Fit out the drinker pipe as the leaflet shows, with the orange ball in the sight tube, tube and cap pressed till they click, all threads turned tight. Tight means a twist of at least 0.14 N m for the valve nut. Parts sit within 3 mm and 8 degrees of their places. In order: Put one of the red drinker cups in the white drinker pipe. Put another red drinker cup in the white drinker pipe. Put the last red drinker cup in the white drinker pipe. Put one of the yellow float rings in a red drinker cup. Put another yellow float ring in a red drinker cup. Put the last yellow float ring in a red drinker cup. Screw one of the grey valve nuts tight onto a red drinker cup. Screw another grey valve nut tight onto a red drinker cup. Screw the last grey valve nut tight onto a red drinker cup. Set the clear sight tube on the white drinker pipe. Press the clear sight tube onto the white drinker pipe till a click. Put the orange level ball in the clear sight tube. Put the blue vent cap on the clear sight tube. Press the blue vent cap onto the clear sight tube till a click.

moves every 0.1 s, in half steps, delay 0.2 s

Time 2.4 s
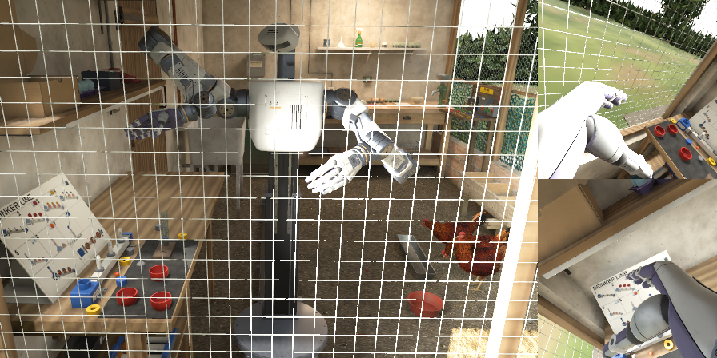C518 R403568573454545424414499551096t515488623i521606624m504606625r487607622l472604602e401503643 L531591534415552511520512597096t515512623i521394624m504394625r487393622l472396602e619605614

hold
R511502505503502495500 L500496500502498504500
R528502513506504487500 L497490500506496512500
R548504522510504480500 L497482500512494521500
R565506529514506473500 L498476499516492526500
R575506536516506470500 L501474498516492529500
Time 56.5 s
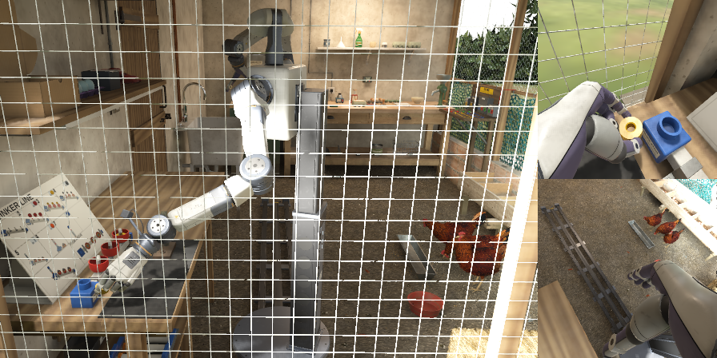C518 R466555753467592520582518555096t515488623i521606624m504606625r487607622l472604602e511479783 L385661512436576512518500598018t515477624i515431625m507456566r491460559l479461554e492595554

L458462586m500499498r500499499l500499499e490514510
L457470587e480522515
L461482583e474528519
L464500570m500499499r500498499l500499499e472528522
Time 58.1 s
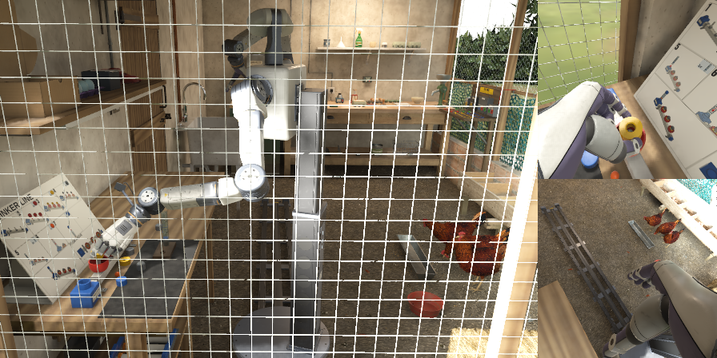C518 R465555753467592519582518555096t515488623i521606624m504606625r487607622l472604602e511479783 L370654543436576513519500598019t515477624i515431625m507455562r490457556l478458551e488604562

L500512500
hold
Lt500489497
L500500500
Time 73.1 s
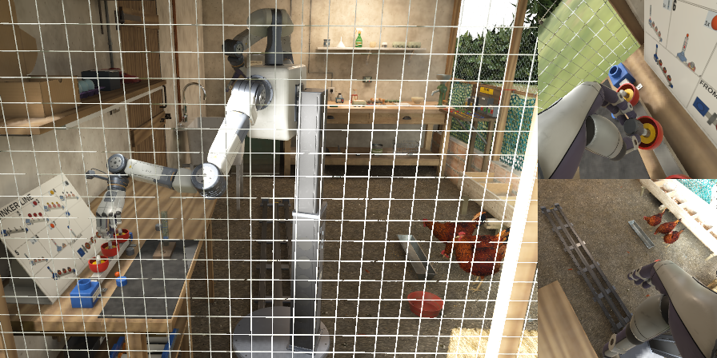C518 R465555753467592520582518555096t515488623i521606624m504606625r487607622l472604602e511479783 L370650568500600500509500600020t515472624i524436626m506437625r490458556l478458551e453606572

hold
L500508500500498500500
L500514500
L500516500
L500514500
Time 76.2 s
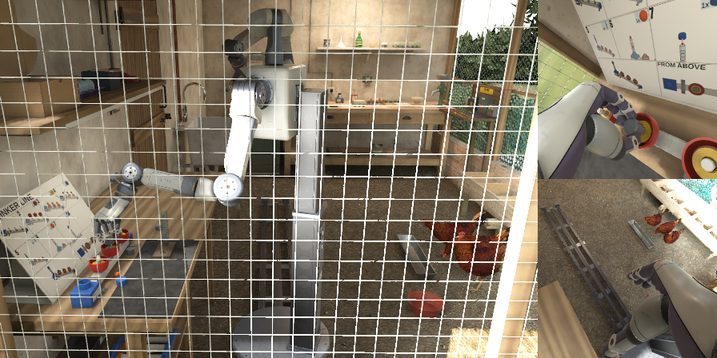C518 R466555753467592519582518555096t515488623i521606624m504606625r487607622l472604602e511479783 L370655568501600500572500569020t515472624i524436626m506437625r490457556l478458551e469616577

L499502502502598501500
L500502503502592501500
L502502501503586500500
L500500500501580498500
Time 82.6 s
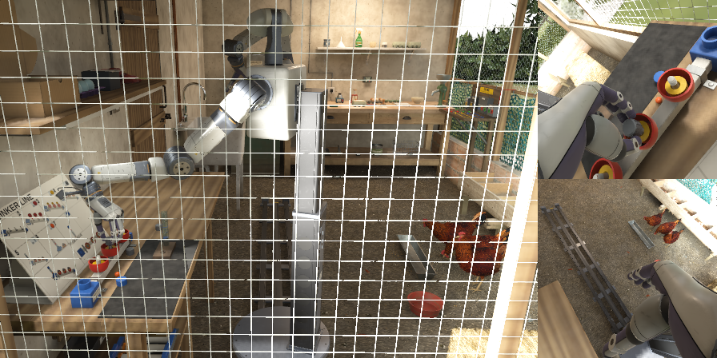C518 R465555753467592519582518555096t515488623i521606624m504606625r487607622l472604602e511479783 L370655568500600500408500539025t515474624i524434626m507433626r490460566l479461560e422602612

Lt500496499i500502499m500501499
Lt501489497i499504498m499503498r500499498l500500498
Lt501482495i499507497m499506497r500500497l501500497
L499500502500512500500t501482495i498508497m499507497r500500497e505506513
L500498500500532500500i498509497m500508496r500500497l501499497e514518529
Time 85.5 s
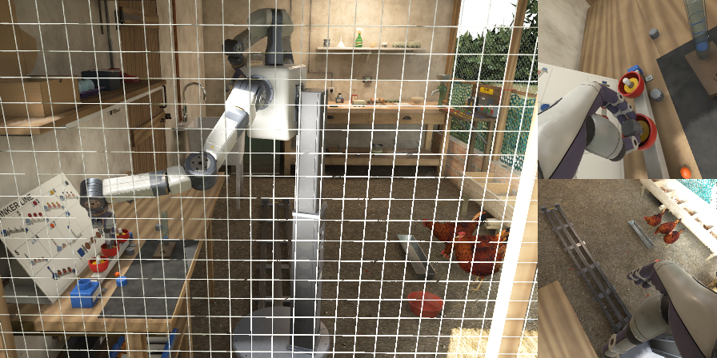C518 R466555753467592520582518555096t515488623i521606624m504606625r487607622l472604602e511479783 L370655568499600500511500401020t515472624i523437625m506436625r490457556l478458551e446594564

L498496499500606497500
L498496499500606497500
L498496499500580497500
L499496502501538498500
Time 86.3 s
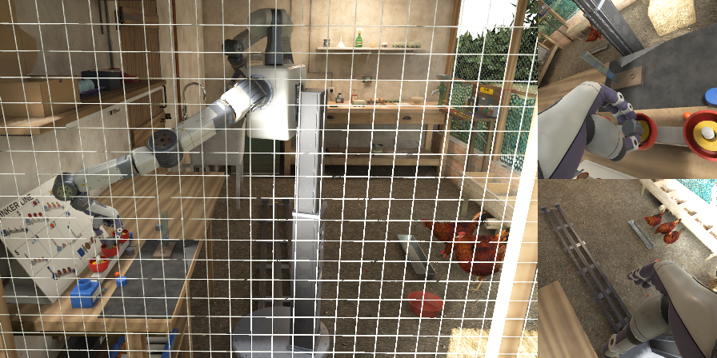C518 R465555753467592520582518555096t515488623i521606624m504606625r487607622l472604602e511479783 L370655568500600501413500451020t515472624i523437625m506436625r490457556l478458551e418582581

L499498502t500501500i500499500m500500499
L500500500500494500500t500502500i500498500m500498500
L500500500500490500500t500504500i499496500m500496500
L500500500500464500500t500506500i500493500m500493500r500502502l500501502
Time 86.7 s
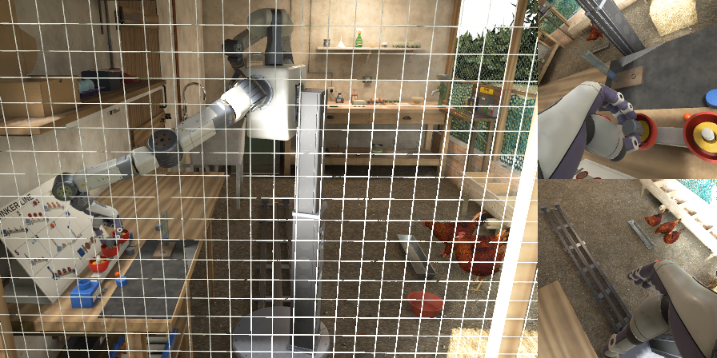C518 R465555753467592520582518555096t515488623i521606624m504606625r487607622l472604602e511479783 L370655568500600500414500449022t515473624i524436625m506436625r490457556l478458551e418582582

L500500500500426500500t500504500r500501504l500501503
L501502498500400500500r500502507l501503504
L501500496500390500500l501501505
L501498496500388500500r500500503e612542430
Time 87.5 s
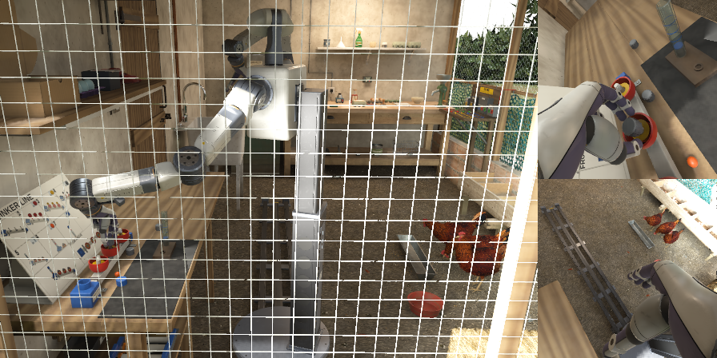C518 R465555753467592519582518555096t515488623i521606624m504606625r487607622l472604602e511479783 L370656568501600500506500400036t515479624i524428625m506428625r490459563l479461558e443593564

L501500498499392502500r500501501e602532494
L502500501500394503500e583552525
L500500500500398503500e565560544
L500502500499398502500
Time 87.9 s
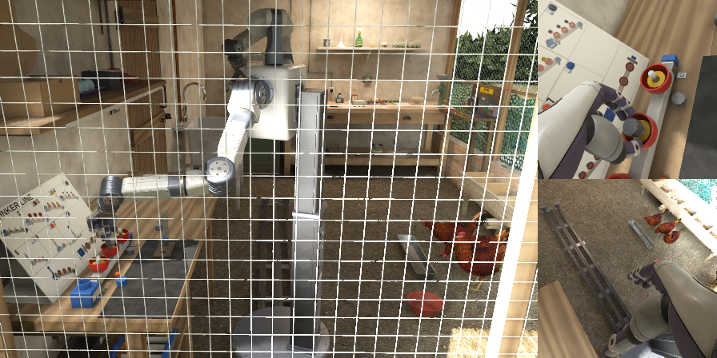C518 R465555753467592519582518555096t515488623i521606624m504606625r487607622l472604602e511479783 L370655568501600500576499435035t515478624i524428625m507428625r490459566l478461559e466599559

L499500502498396499500e521564577
L499500502500392500500
L499500502497390500500
L500502500498390499500
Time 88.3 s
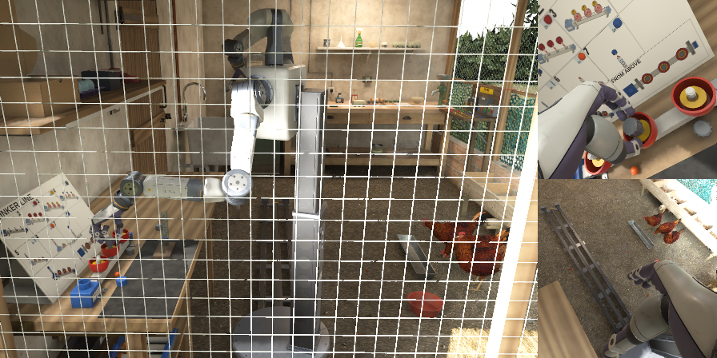C518 R465555753467592520582518555096t515488623i521606624m504606625r487607622l472604602e511479783 L370655568501600501600499507035t515478624i524428625m507428625r490460566l478461559e476612571

L499500502498390499500
L499500502497390498500
L498500503497390498500
L498502503500390497500e401484574
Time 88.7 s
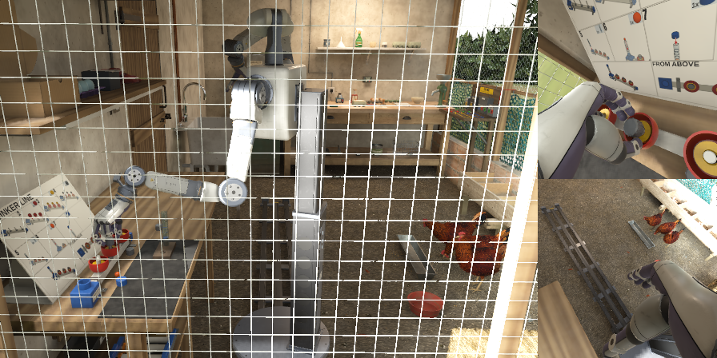C518 R465555753467592520582518555096t515488623i521606624m504606625r487607622l472604602e511479783 L370655568499600502563499577035t515478624i524428625m507428625r490460566l478461559e468623595

L499500502500390497500
L500498500500390497500
L499500502500390497500
L499500502500390497500
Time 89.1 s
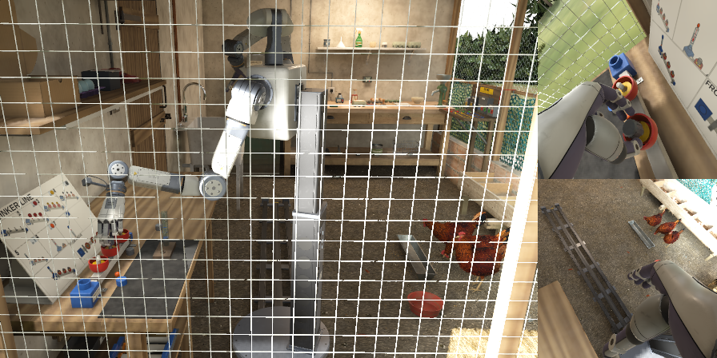C518 R465555753467592520582518555096t515488623i521606624m504606625r487607622l472604602e511479783 L370655568499600501487499599035t515478624i524428625m507428625r490460566l478461559e448621611

L499498502500390497500e390414520
L499498504500408497500
L497498508501452498500
hold
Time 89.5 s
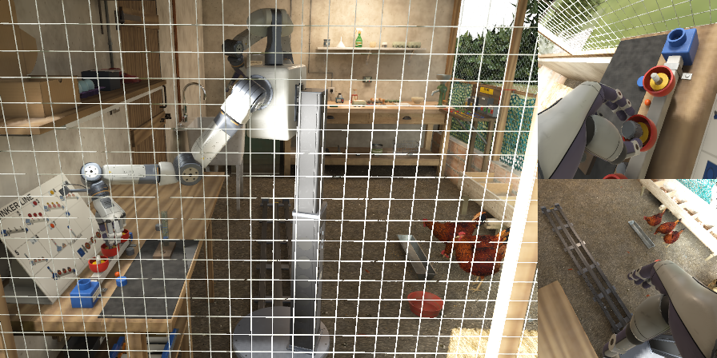C518 R465555753467592520582518555096t515488623i521606624m504606625r487607622l472604602e511479783 L370655567499600500419499558035t515478624i524428625m507428625r490460566l478461559e425607617

L503498500500498500500
hold
L500500500
Lt500496500i500505500m500505500
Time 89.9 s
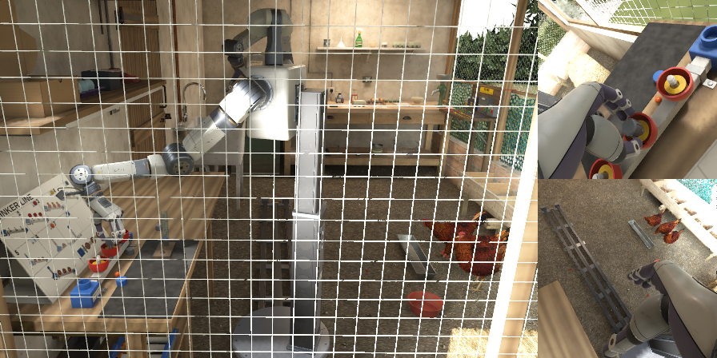C518 R465555753467592520582518555096t515488623i521606624m504606625r487607622l472604602e511479783 L370655568500600500408500539035t515478624i524428625m507428625r490460566l478461559e420601616

hold
Lt500496500i500505500m500505500
Lt500496500i500505500m500505500
Lt500496500i500505500m500505500
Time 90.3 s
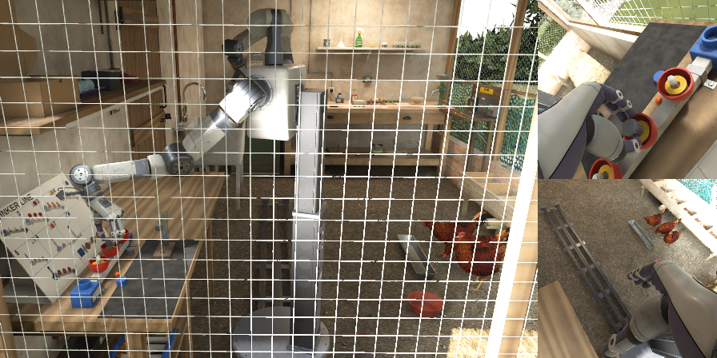C518 R465555753467592519582518555096t515488623i521606624m504606625r487607622l472604602e511479783 L370655568500600500408500539028t515475624i524432625m507432625r490460566l478461559e420601616

Lt500501500i500505500m500502500
Lt500497499i500502499
Lt501490497i499504498m499504498r500500498l501500499
Lt501483496i499506498m499507497r500500497l501500497
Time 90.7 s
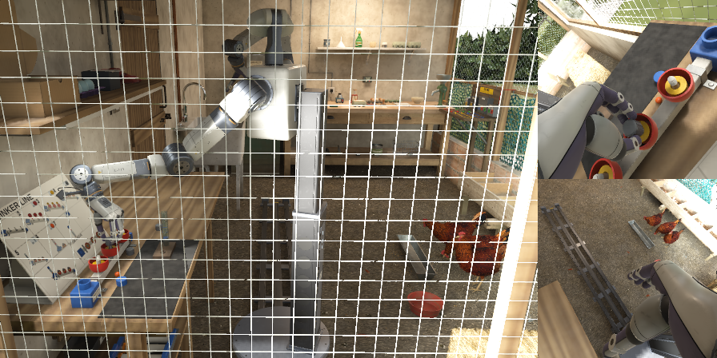C518 R465555753467592519582518555096t515488623i521606624m504606625r487607622l472604602e511479783 L370655568500600500408500539023t515474624i524437626m507435626r490460566l478461559e420601616

Lt501482495i499508498m499508497r500500497
L500500500500508500500m500508497r500500497l501500497e500500510
L500500500500526500500r500500497e511514523
L500500500500550500500r500500497l500500498
L500500500500578500500r500500497l500500498
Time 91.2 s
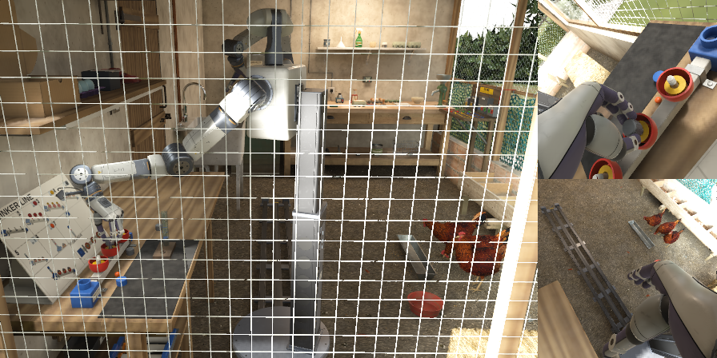C518 R465555753467592520582518555096t515488623i521606624m504606625r487607622l472604602e511479783 L370655568500600500409500541020t516472624i524437625m506436625r490460562l479461556e420601617

L503502500500598500500t500489497i498506498m500506498l500500498
L503500500500604500500r500499498l500499498
L503500500500606500500t500486496i498507498m500507497l500499498
L501500498499606502500t499484496r499499498e609556447
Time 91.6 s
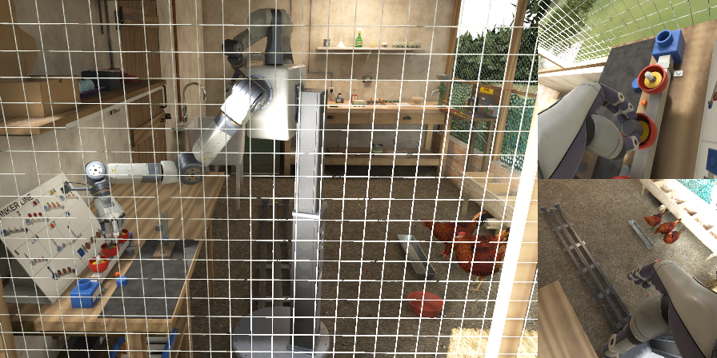C518 R465555753467592519582518555096t515488623i521606624m504606625r487607622l472604602e511479783 L370655568500600501442499582020t516472624i524437625m506436625r490460559l479461554e432612622

L501500498499606502500t499483495i499508497m500508497r499499499l500499499e615542400
L501500498500608500500
L501500498500608500500r500498499l500499499e592508406
L501500498502608501500
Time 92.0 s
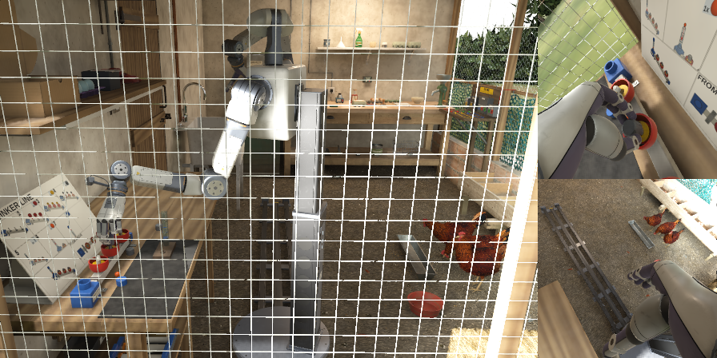C518 R465555753467592519582518555096t515488623i521606624m504606625r487607622l472604602e511479783 L370655568500600500518500598020t516472624i524437625m506436625r490459557l478459552e454624612

L501500498502608501500
L502500497502608501500
L502500497502606501500
L501500496502606501500
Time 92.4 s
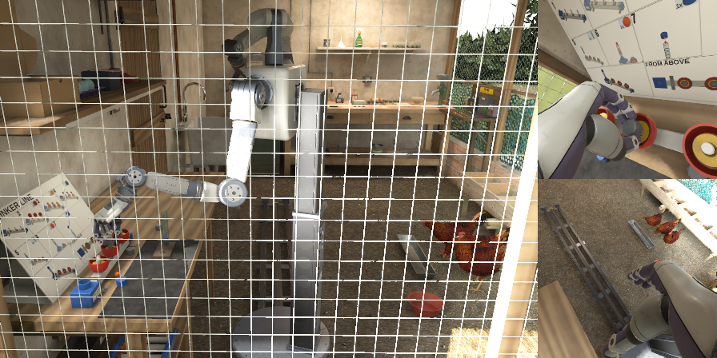C518 R465555753467592519582518555096t515488623i521606624m504606625r487607622l472604602e511479783 L370655569501600500583500555020t516471624i524437625m507436625r490457556l478458551e471623592

L501500496503606500500
L501500496503606500500e463436427
L498500496503606500500
L498500496503606500500
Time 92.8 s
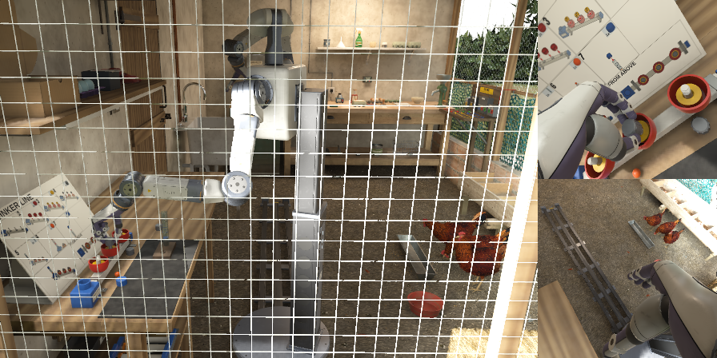C518 R465555753467592519582518555096t515488623i521606624m504606625r487607622l472604602e511479783 L370655569501600499598499479020t515471624i524437625m507436625r490457556l478458551e474610568

L498498496503606500500
L497498498502608501500
L497500498502606501500
L497498498500608500500
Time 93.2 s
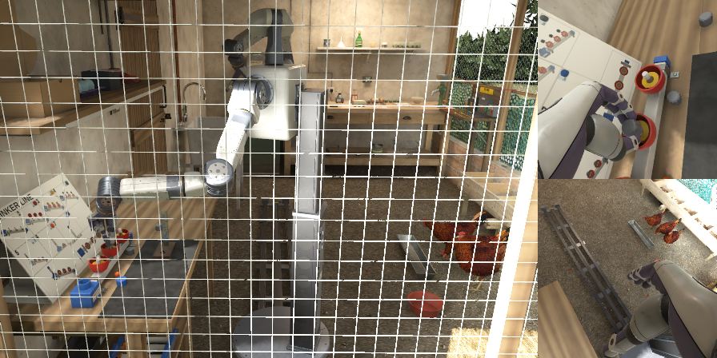C518 R466555753467592520582518555096t515488623i521606624m504606625r487607622l472604602e511479783 L370656568500600499554499416020t515471624i524437625m507436625r490457556l478458551e459599562

L498498499500608500500
L498500499500608497500
L498498499500606497500
L497498500498606499500
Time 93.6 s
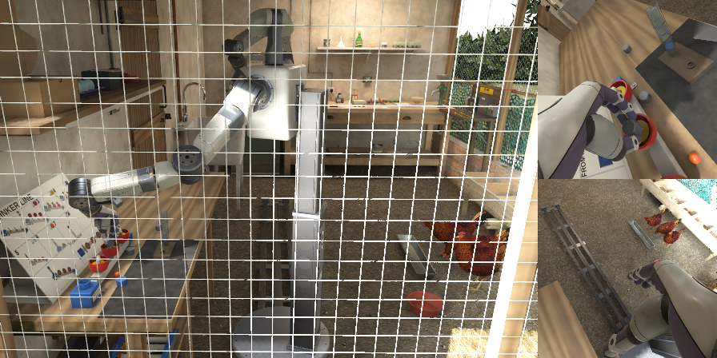C518 R466555753467592520582518555096t515488623i521606624m504606625r487607622l472604602e511479783 L370656568499600500477500403020t516472624i524437625m507436625r490457556l478458551e436590568

L497498500498590499500
L500496500498550499500t498484496
hold
L500498500
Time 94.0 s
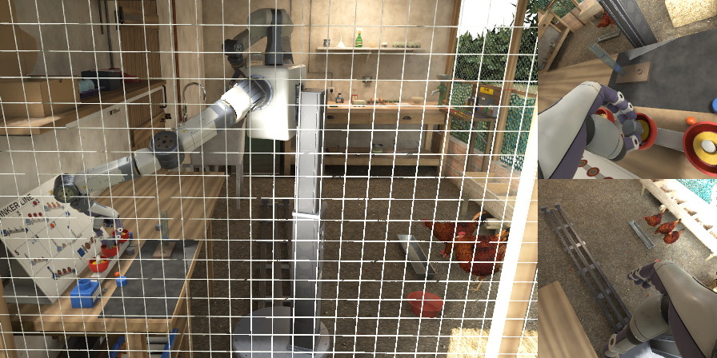C518 R465555753467592520582518555096t515488623i521606624m504606625r487607622l472604602e511479783 L370656568499600500417500444020t516471624i524437625m507436625r490457556l478458551e419583581

Lt498488496i499505499m500507497
L499498502t499489497
hold
Lt499489497m499507498
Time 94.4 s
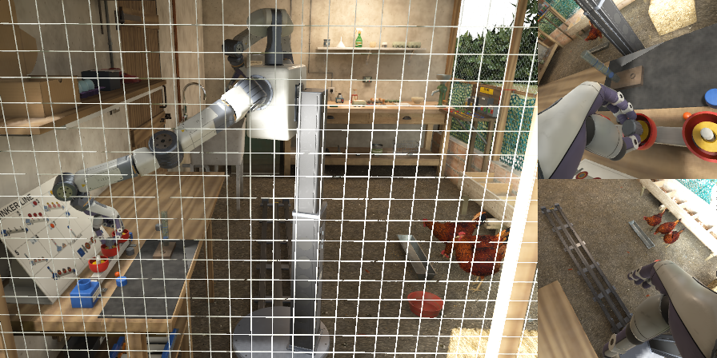C518 R465555753467592520582518555096t515488623i521606624m504606625r487607622l472604602e511479783 L370655568500600500414500450020t515471624i524437625m507436625r490457556l478458551e419583581

Lt499493498i499503499m500504498
L499500502500498500500t500499500i500501500m500501500
L499502502500496500500t500502500i500498500m500498500
L500502500500492500500t500504500i500496500m500496500
L500502500500476500500t500506500i500493500m500494500r500501501l500501501
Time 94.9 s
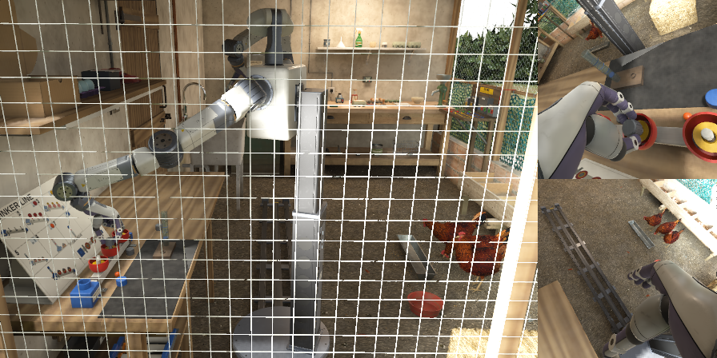C518 R465555753467592520582518555096t515488623i521606624m504606625r487607622l472604602e511479783 L370655568500600500414500449022t515473624i524436625m507435626r490457556l478458551e419583581

L500502500500438500500t500505500i500494500m500495500r500503503
L501502498500404500500t500502500r500502506l501502505
L501500496500390500500l501501504
L502498497502390501500r500500503
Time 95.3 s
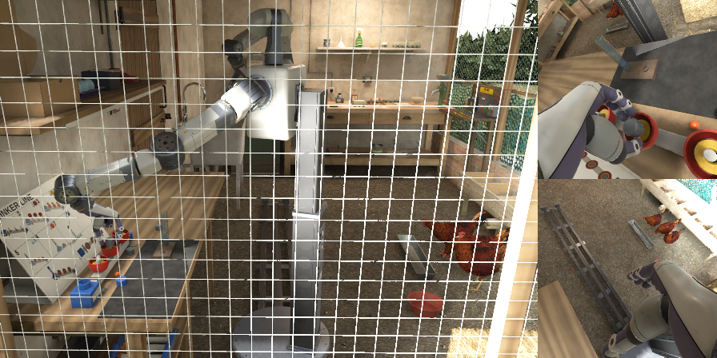C518 R465556753467592519582518555096t515488623i521606624m504606625r487607622l472604602e511479783 L370656569500600500435500424034t515478624i524429625m507429626r490460558l478459552e421584579

L501496498502390501500r500500502l500500502e617540436
L501496498502390501500r500500502
L500498500502390501500r500500502l500500502
L500500500502390501500r500500502
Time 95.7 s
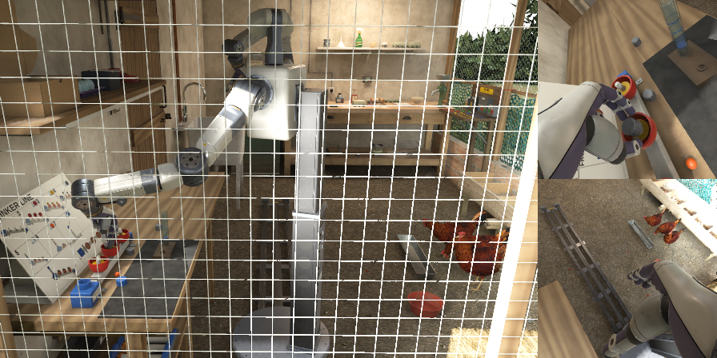C518 R465555753467592519582518555096t515488623i521606624m504606625r487607622l472604602e511479783 L370656568500600499510499401035t515478624i524428625m507428625r490460563l478460556e441593566

L500500500500392500500r500500502l500500502
L502500501499396502500e588548518
L502498501499396502500e572562544
L500500500499394502500
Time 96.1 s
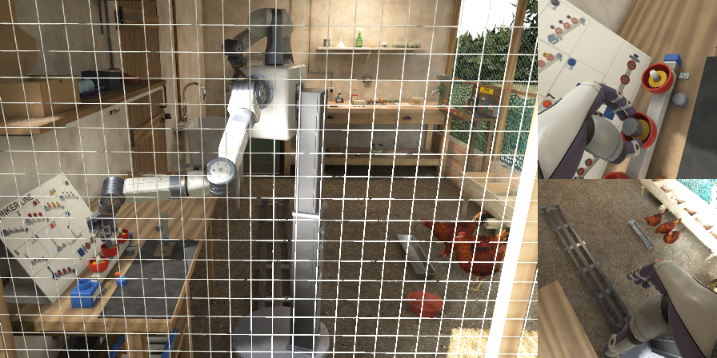C518 R465555753467592519582518555096t515488623i521606624m504606625r487607622l472604602e511479783 L370656568501600500579499439035t515478624i524428625m507428625r490460565l478460558e465599560

L497500500499394502500e528564574
L499500502499392502500
L499500502498390499500l501501501
L500500500498388499500
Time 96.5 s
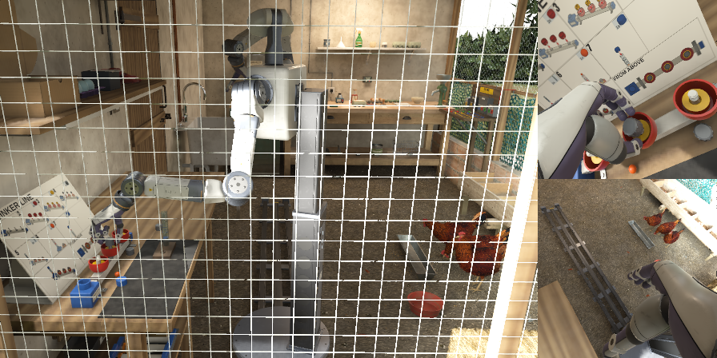C518 R465555753467592520582518555096t515488623i521606624m504606625r487607622l472604602e511479783 L370656568500600501599500512035t515478624i524428625m507428625r490460566l478460559e476612571

L499500502498390499500
L499500502498390499500
L499500502497390498500
L499500502498388496500
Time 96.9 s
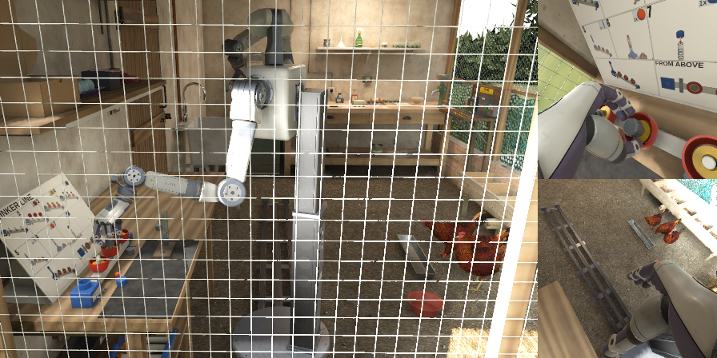C518 R465555753467592520582518555096t515488623i521606624m504606625r487607622l472604602e511479783 L370656568499600502559499580035t515478624i524428625m507428625r490460566l479461560e468624595

L498498503500388497500e394470562
L498498503500390497500
L500500500500390497500
L499500502500390497500
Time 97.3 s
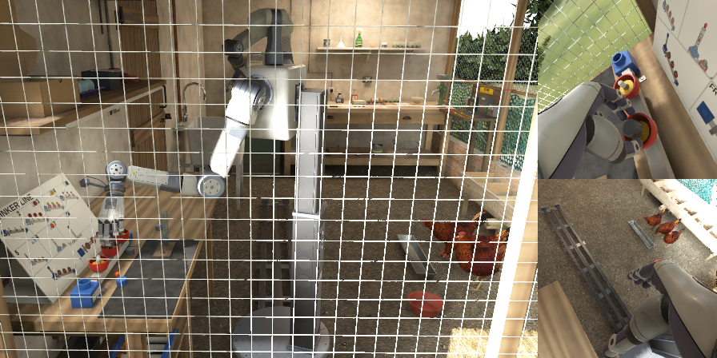C518 R465555753467592520582518555096t515488623i521606624m504606625r487607622l472604602e511479783 L370656568499600501481499598035t515478624i524428625m507428625r490460566l479461560e449622612

L500498500500390497500
L499496502500402497500e410418495
L500498503500442497500
L499498504500480500500
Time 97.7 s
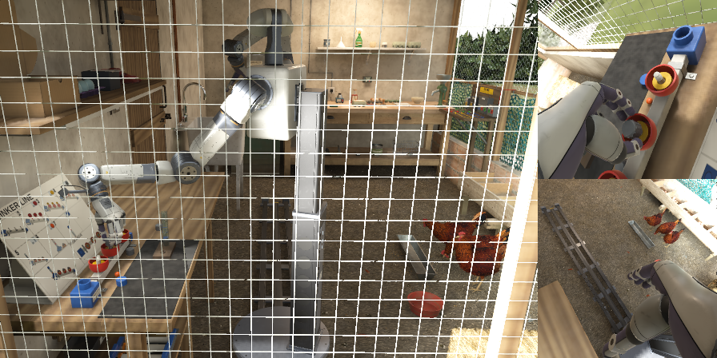C518 R465555753467592520582518555096t515488623i521606624m504606625r487607622l472604602e511479783 L370656568499600500416499554035t515478624i524428625m507428625r490460566l479461560e427608616

hold
hold
hold
Lt500499500i499501500m500502500
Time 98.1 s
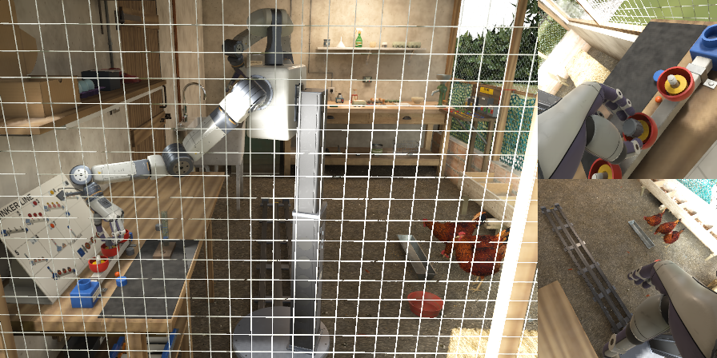C518 R465555753467592520582518555096t515488623i521606624m504606625r487607622l472604602e511479783 L370656568500600500408500539035t515478624i524428625m507428625r490460566l479461560e420601616

Lt500495500i499505500m500505500
Lm500505500
Lt500496500i500505500m500506500
Lt500496500i500505500m500506500
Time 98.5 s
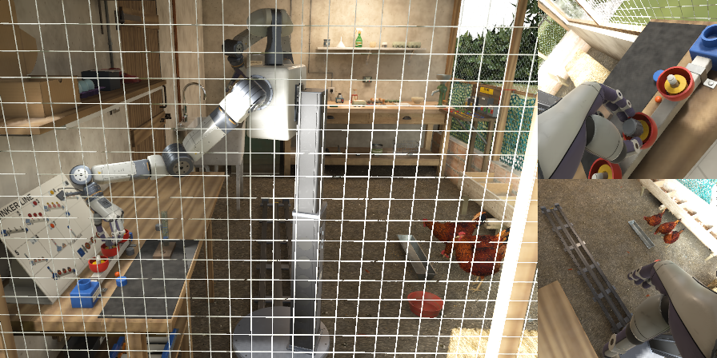C518 R465555753467592520582518555096t515488623i521606624m504606625r487607622l472604602e511479783 L370656568500600500408500539029t515475624i523431625m507431626r490460566l479461560e420601616

Lt500496500i500505500m500506500
Lt500501500i500503500m500500499
Lt500492498i500503499m499505498r500500499l500499499
Lt501484496i499506498m499508497r500500497l500500497
Lt501482495i499507498m499509497l501500497
Lt501486496i499506498m500507497r500500497l501500497
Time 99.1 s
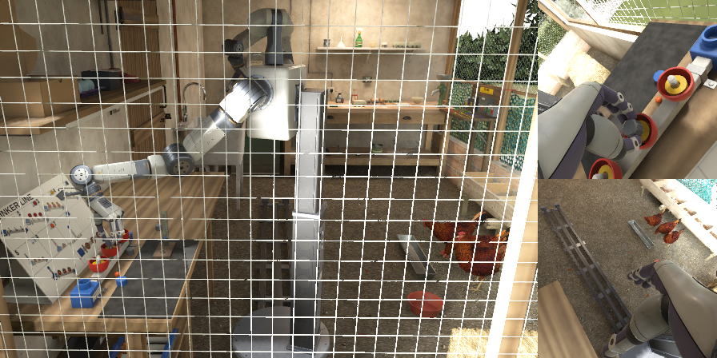C518 R465555753467592520582518555096t515488623i521606624m504606625r487607622l472604602e511479783 L370655568500600500408500539022t515473625i524436626m506435626r490460566l479461560e420601616

L500500500500512500500t501487496r500500497l501499497e505506511
L501500498500532500500r500500497e516518526
L501500498500558500500r500500497l500500498
L501500498500584500500r500499497l500500498
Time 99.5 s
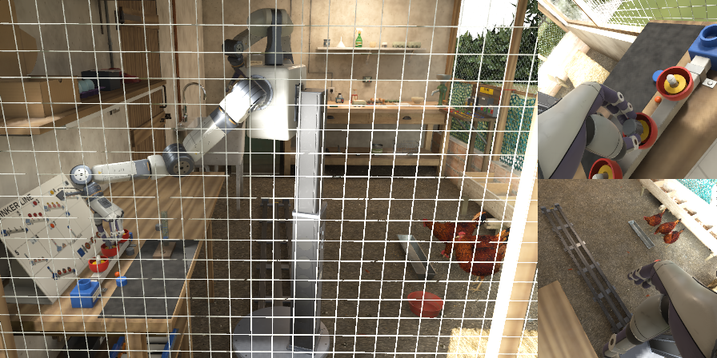C518 R465555753467592520582518555096t515488623i521606624m504606625r487607622l472604602e511479783 L370656568500600500409500542020t516471624i524436625m506436625r490460562l479461556e420602617

L500500497499598502500e589574507
L500500500499604502500
L500500500500606500500t500486496r499499498l500499499
L500500497500606500500t500485496i499507498m500507497e606548438
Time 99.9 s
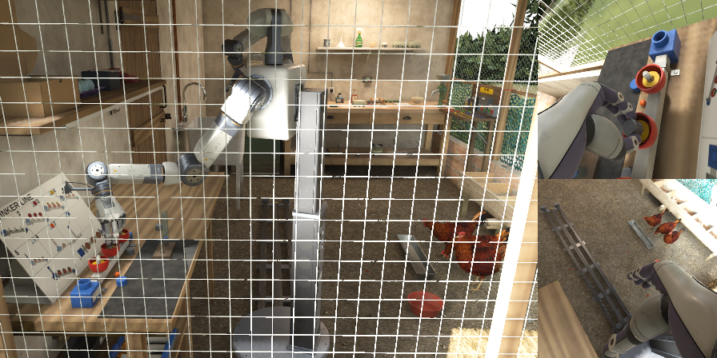C518 R465556753467592519582518555096t515488623i521606624m504606625r487607622l472604602e511479783 L370656568500600501446499584020t516472624i524437625m506437625r490459558l479460553e433614621

L500500497499604502500t500483495i499508498m500508497l500499499e609534406
L501500498500604500500t501481494i499508497m500509496r500499499l500499499
L501500498500604500500e585504411
L501500498502606501500r500498499
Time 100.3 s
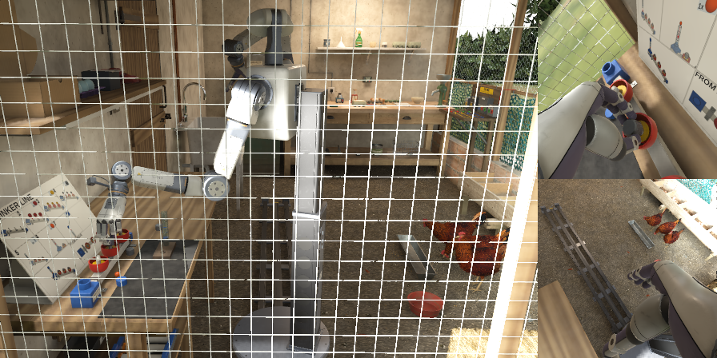C518 R465555753467592519582518555096t515488623i521606624m504606625r487607622l472604602e511479783 L370656568500600500521500598020t515472624i524437625m506437625r490459557l478459552e456624610

L501500498502604501500
L500500497502604501500
L500498497502606501500
L501498498503606500500
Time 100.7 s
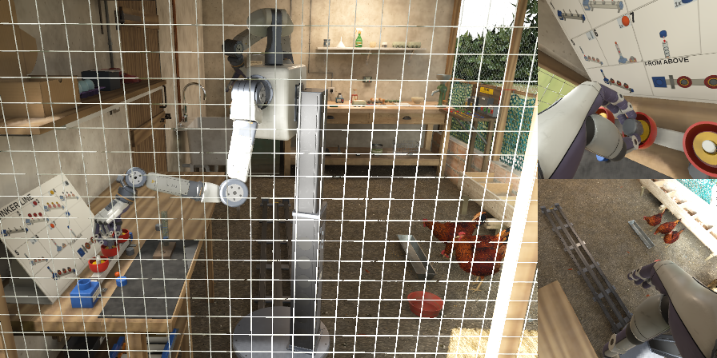C518 R465555753467592519582518555096t515488623i521606624m504606625r487607622l472604602e511479783 L370656568500600500584500555019t516471624i524436625m507436625r490457556l478458551e472623590

L500500500503604500500e486432409
L500500497503604500500
L500498497503604500500e443450457
L498498499502604501500
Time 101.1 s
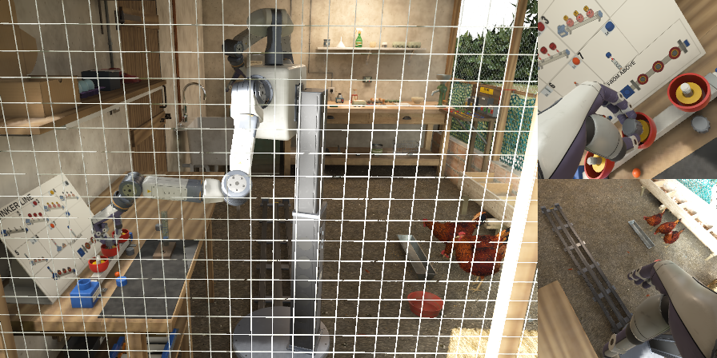C518 R465555753467592519582518555096t515488623i521606624m504606625r487607622l472604602e511479783 L370656568501600499599499489019t515471624i524436625m507436625r490457556l478458551e474609568

L498498499502604501500
L500498500502604501500
L500498500500604500500
L500498500500606500500
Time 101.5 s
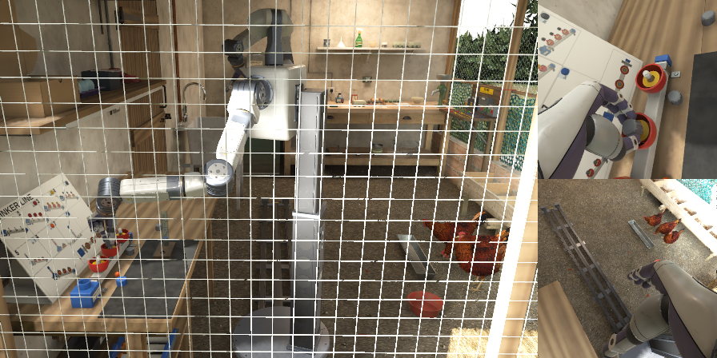C518 R465555753467592520582518555096t515488623i521606624m504606625r487607622l472604602e511479783 L370656568500600500555500417019t515471624i524437625m507436625r490457556l478458551e459600562

L501498498500602500500
L501498498500594500500t495482494i498510497m500508497
L503498500500588500500
L503498500498584499500t492483494
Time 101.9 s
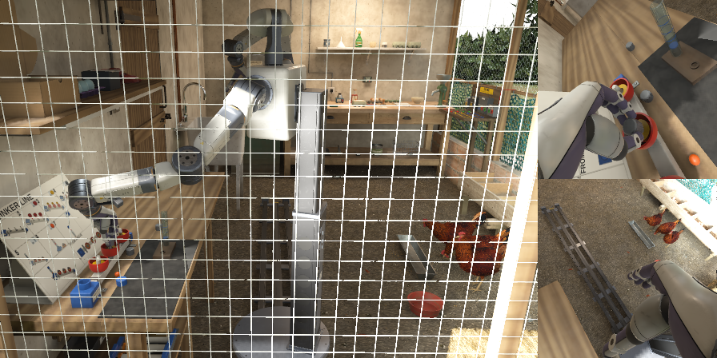C518 R465555753467592520582518555096t515488623i521606624m504606625r487607622l472604602e511479783 L370656568499600500482500402019t521471624i524436625m506437625r490457556l478458551e436591568

L504498498498578499500
L502498497500576500500
L500498500500556500500t490483494
hold
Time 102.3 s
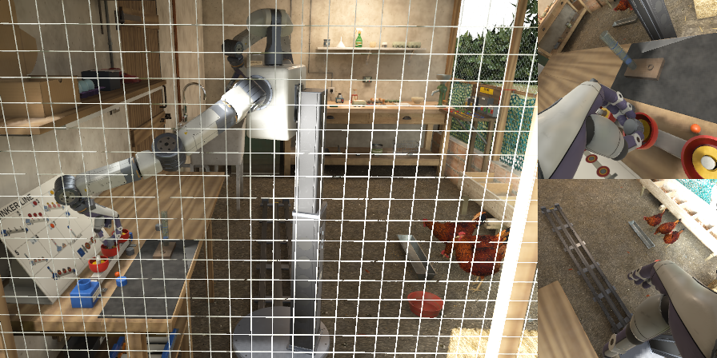C518 R465555753467592520582518555096t515488623i521606624m504606625r487607622l472604602e511479783 L370656568500600500429500430018t521470624i523436625m506437625r490457556l478458551e421584579

L496500502t488484495i500506499m500509497
L494500505502502501500
Li500503499m500511496
hold
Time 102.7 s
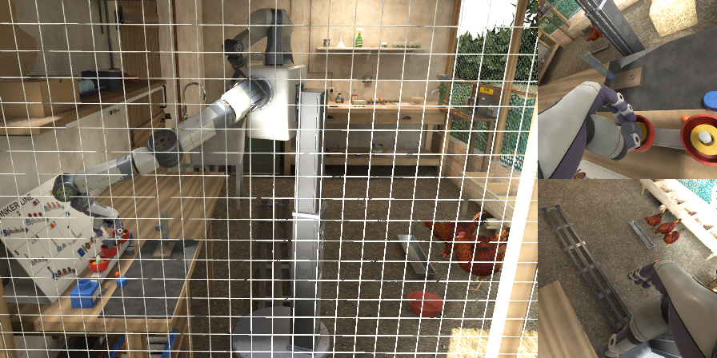C518 R465555753467592520582518555096t515488623i521606624m504606625r487607622l472604602e511479783 L371656567501600500414501449016t520469623i523440624m506436625r490457556l478458551e418582582

Lt492486495
L495500507500500503500t494493498i500502500m500505498
Lt500501500i500500501m499500500
Lt500502500i500498500m500498500
